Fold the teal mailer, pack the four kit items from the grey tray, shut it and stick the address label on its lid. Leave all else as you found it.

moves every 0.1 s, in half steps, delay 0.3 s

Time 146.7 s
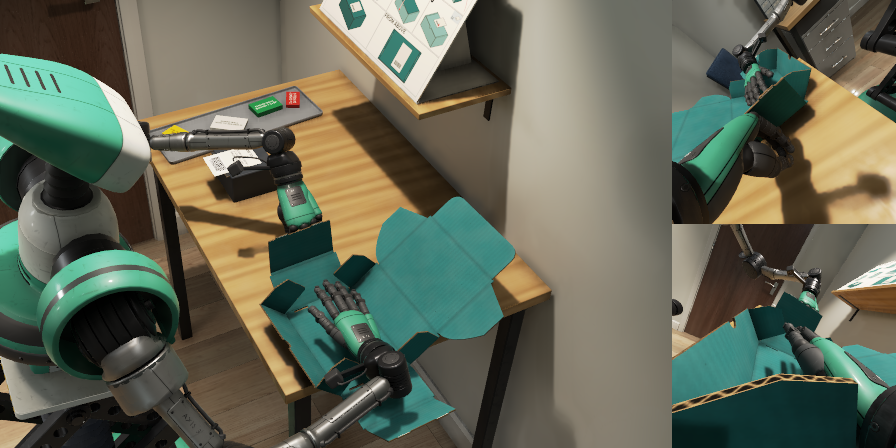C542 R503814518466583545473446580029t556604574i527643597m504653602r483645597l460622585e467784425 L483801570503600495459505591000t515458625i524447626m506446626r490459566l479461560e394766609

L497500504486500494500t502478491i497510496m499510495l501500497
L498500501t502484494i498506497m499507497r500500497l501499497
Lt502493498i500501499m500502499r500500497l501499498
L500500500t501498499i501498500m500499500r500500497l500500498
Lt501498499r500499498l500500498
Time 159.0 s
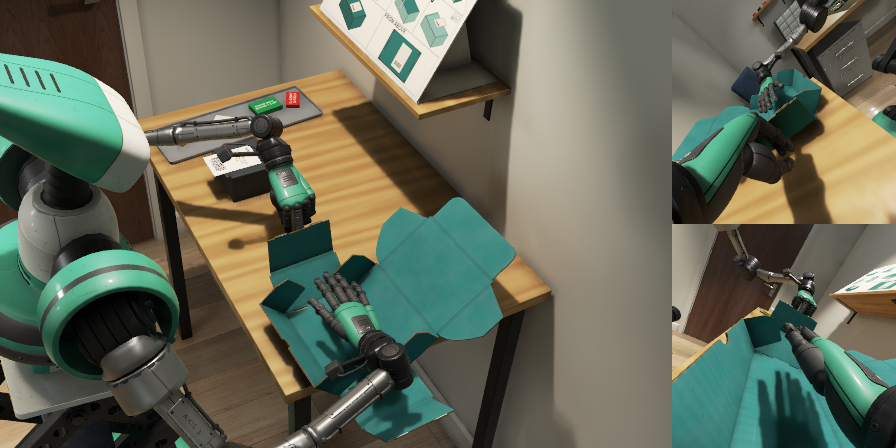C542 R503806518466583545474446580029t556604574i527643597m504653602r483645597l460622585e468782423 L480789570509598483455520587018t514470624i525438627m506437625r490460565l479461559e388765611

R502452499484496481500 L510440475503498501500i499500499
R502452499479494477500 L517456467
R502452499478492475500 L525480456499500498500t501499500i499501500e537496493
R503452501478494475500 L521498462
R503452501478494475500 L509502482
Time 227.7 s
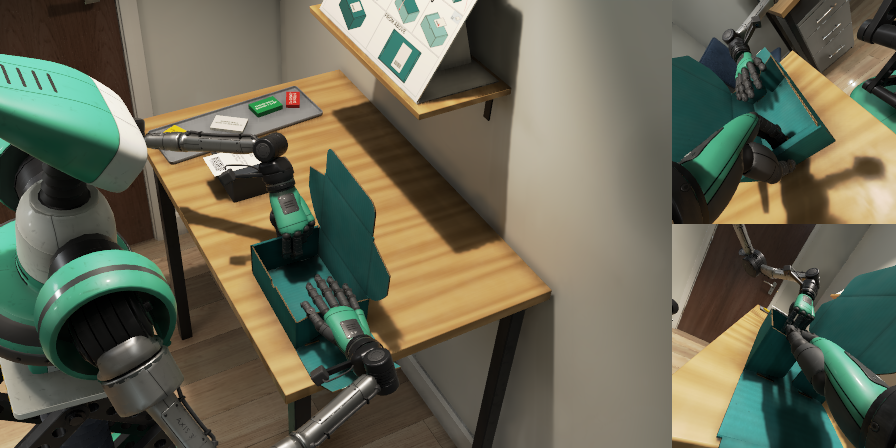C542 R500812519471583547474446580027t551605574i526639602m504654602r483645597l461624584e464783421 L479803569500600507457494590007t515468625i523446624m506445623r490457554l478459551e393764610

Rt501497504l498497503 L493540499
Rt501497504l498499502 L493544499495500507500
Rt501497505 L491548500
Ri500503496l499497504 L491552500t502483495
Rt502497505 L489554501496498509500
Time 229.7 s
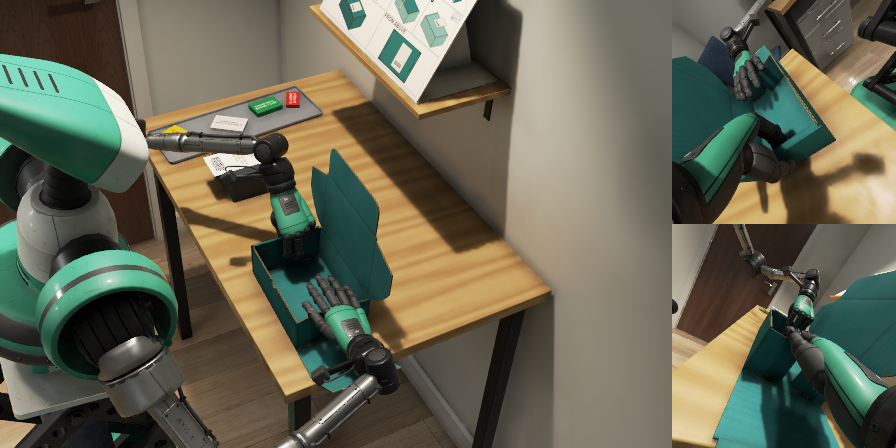C542 R500811519471583548473445579029t550603578i526640601m504654602r483645597l460622586e464783421 L479804569500600509456492590007t515468625i523445624m506445623r490457554l478459551e393764610

Rt500500499l501500500 Lt500502500i500498500m500498500
Rt498501499 L501502502t500502500i500498500m500498500
Rl501500501 Lt500503500i500497500m500497500
hold
hold
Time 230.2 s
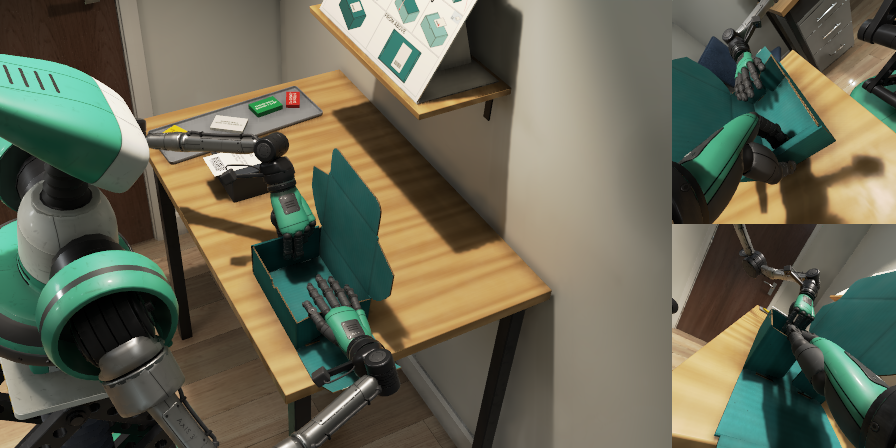C542 R500812519471583548473445579027t550605574i526641601m504654602r483645597l461622585e464784421 L479803569499600507456493590013t515470625i523442624m506442623r490457555l478459551e393764610

Rl499498502
hold
Rt499499502l499498502
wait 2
L498502505497502504500t500496499i501499501m501499502r500503511l501502508
Rt500499503 L495502507495502507500t500492499i501496501m501496502
Lt500491499r500502510
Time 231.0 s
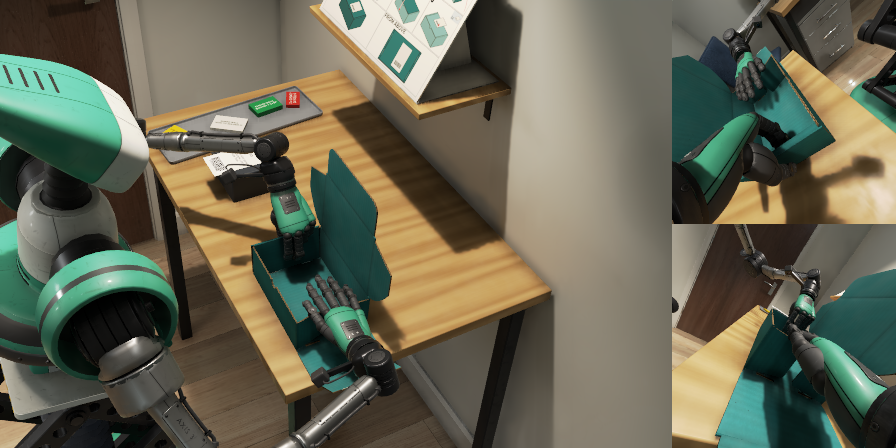C542 R500812519471583548473445579026t549606573i526641601m504654602r483645597l460623585e464784421 L479803569499600507456493590018t515472625i523439624m506439623r490457555l478459551e393764610

L497512504
Rt501498502 Lt500499500m500501500
Rt501497503 Lt501488496i499507498m499508497r500500503l500500499
Rt502497503l500499502 Lt503476489i498513496m499514494r500499501l500500497
Rt500498503 Lt504467483i498516494m499517492r500499499l501500497
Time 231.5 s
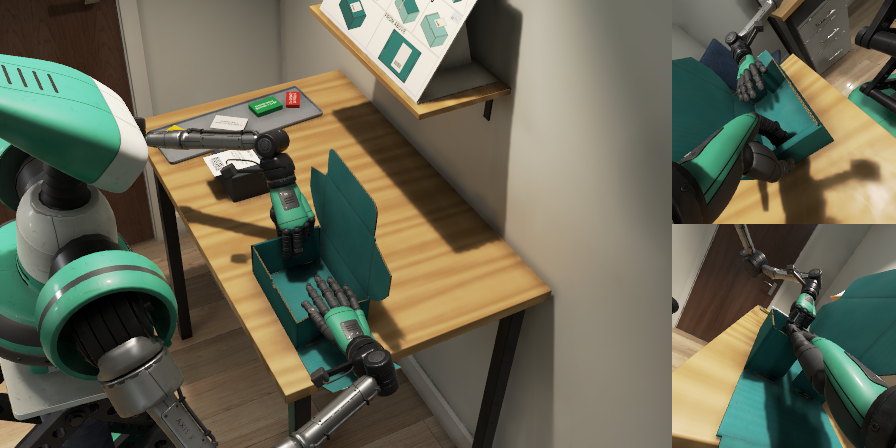C542 R500812519471583548473445579026t550606574i526641601m504654602r483645597l460623585e464784421 L479802569498600506457494590015t515465625i524435625m507435626r490460561l479461559e393764610

R500514500t500499502 Lt504467483i498511496m499511495r500499498
Li499507498r500499498l501499498
Rt499500501l500497504 Ll501499498
Lm500508497r500500498l500500498
Rl499498502 Li499509497l500500498
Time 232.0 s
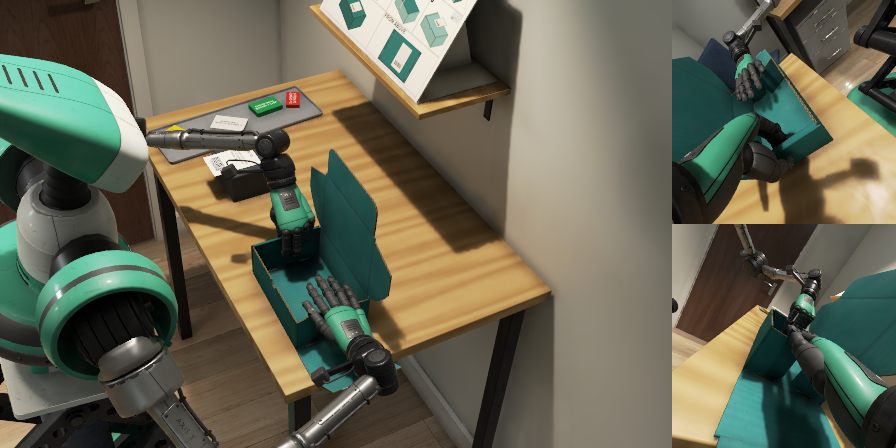C542 R500812519472583548473445579027t549605575i526641601m504654602r483645597l460624585e464784421 L478802570497600506458493590003t515462623i523443623m505443622r490456559l479461556e393764610

Rl500495505 Ll500500498
Rl499498501
Rt500500501 Lr500501498l500499498
Rt501500500
Rt501499500l498500498 L500512500500500504500
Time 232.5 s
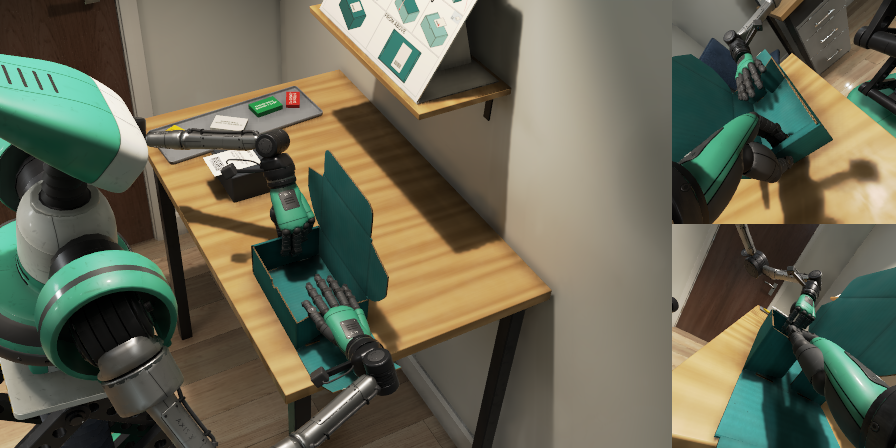C542 R500812519472583549472445578027t549605575i526641600m504654602r483645597l461621588e464784421 L478802570497600506457494590003t515461623i523443624m506443623r490456557l479460553e393764610

Rt502499500l498500498 L499516498504500504500
Rl498500498 L501520497507500505500
Rt501499501l498500497 L501522497508500507500
Rt501499501 L501524497508500507500
L499528498508500507500t505470485i498510496m500510496l500499500
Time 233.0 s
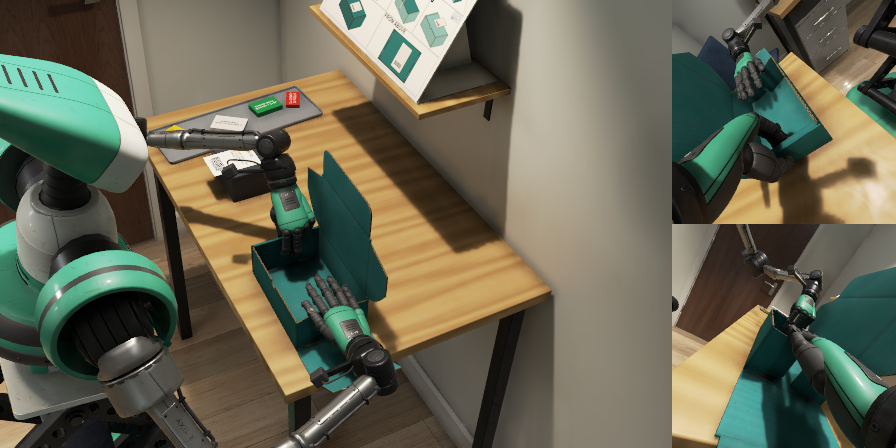C542 R500812519473583549472445579027t550606574i526641600m504654602r483645597l461622587e464784421 L478802570495600508458490590003t515461623i523443624m506443623r490457555l478459551e394763610

Rt501499502l499502497 L499530498508500507500
Rl500501499 L499532498508500507500
L500534500508500507500
Rt500498503i500499500l500499501
Rt501497503 L498530501
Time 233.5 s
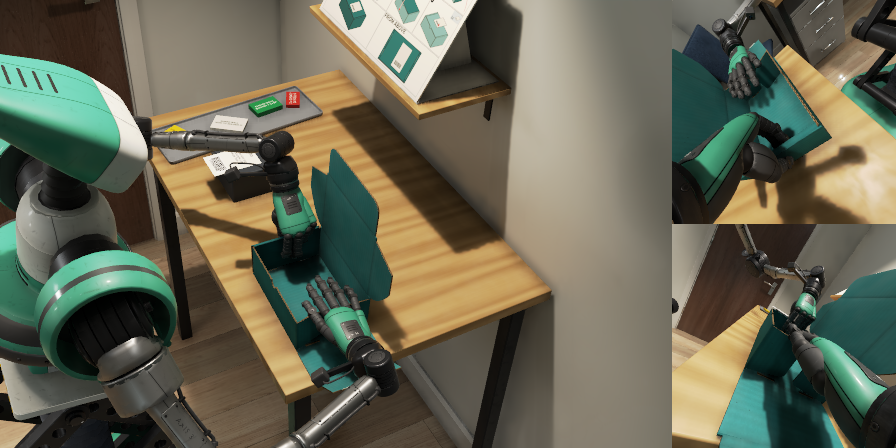C542 R500812519471583548473445579026t550606573i526641600m504654602r483645597l459623583e464784421 L479803570492598515458483589003t515462623i523443623m507443622r490457555l478458551e397763609

Ri500503496l500499502
Rt501498504l501500502
Rt501499504
Rt499499503l501499502
Rt500498503
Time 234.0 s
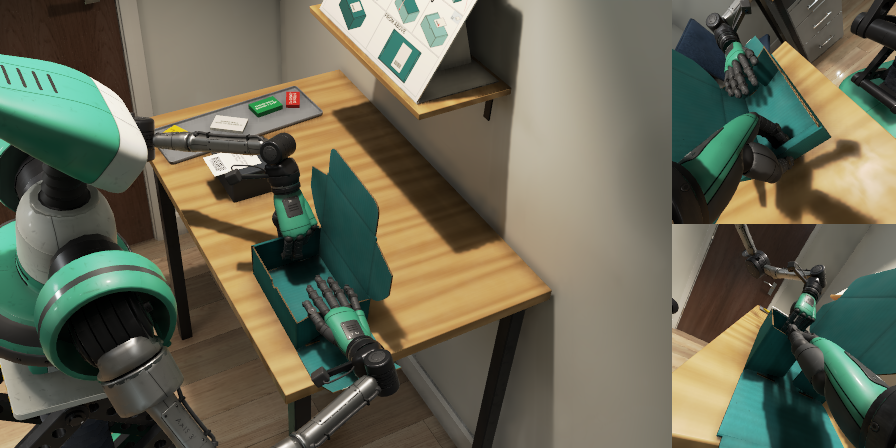C542 R500812519471583548473445579026t550606574i526640602m504654602r483645597l459623584e464784422 L479803569491598517458480589003t515462623i523444623m507443622r490457555l478458551e398763609

Rt500497503
Rt495500502l501498502
Rt500498502
Rt503498502l500498502
Rt505497502l500498503
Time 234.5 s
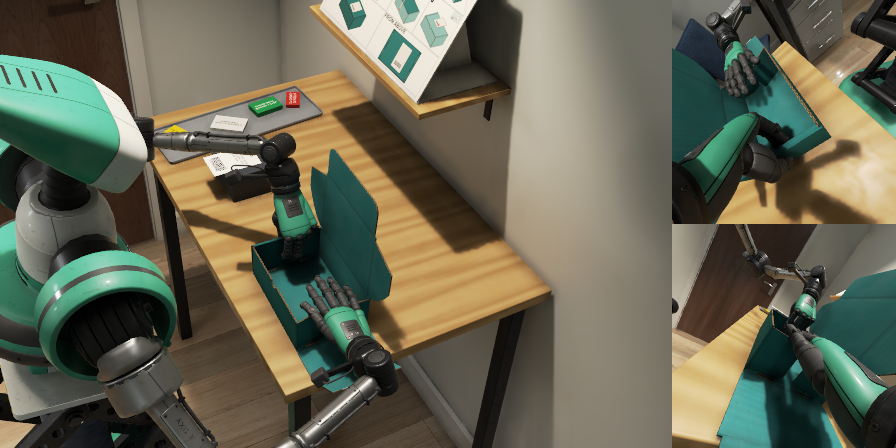C542 R500812519471583548473445579027t550605575i526640601m504654602r483645597l460623585e464784421 L479803569491598517458480589003t515462623i523444623m507443622r490457555l478458551e398763609

R500506500t504498502
R500490500l500499502
R499474503497500499500t502499502l499500500
R500464509496500497500t499500500l500501498
R498468514492498493500t501501498l500502498
R496480522482496487500t499502498
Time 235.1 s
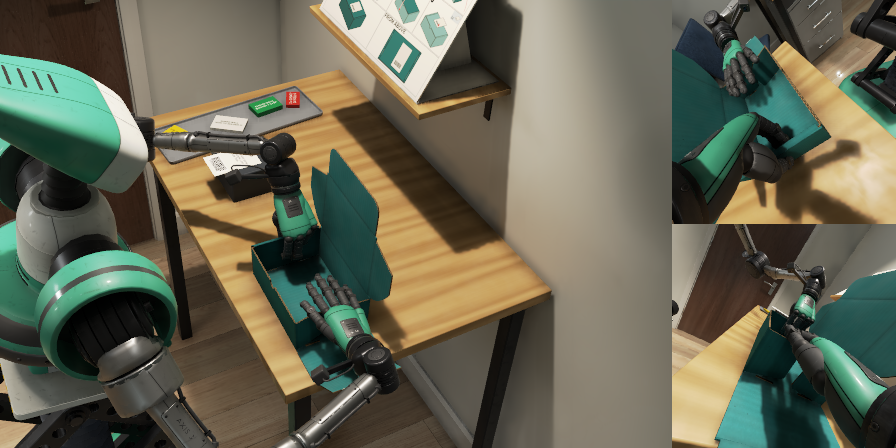C542 R500809519471583547473446580029t553603577i526640601m504654602r483645597l460621588e464783421 L479803569491598517458480589003t515462623i523444623m507443622r490457555l478458551e398763609

R494490528473494482500t498502499l500501499
R494496532472494480500t501500499
R492498533471494479500t499500500
R490498534471494479500t502499500
R494498528478496482500t501500500
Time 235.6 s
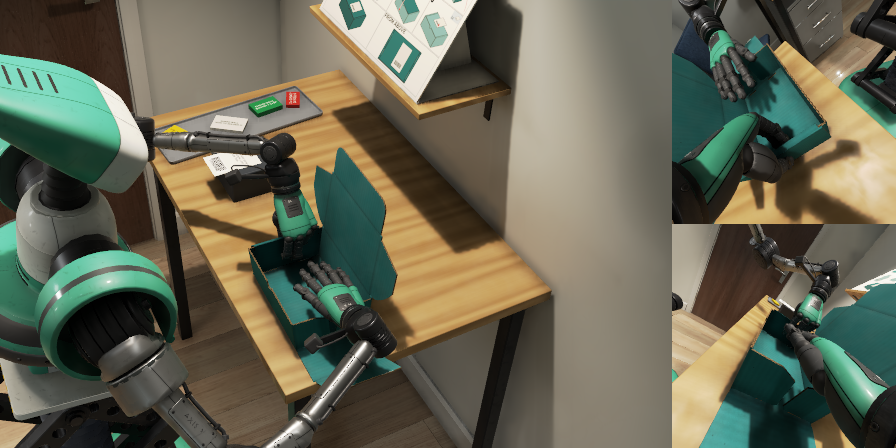C542 R498805524481593531464464586028t554605575i526640601m504654602r483645597l460623585e471779423 L479803569491598518458480589003t515462623i523444623m507443622r490457555l478458551e398763609

R498500514
R502502504497500499500
Rt501500500
R504502503500500500500
hold
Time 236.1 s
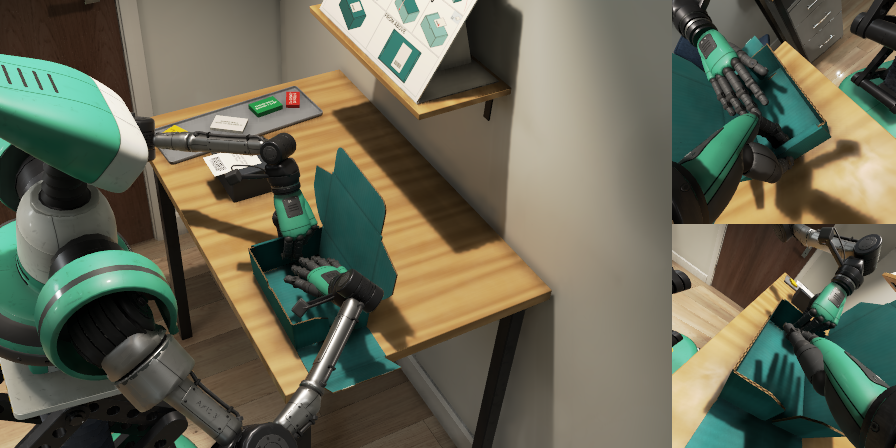C542 R497804528492599515458483589028t555604575i526640601m504654602r483645597l460623585e476776429 L479803569491598518458480589003t515462623i523444623m507443622r490457555l478458551e398763609

hold
R503502501t498501500
hold
R505502502
R505504502t501500500
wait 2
Rt499500500
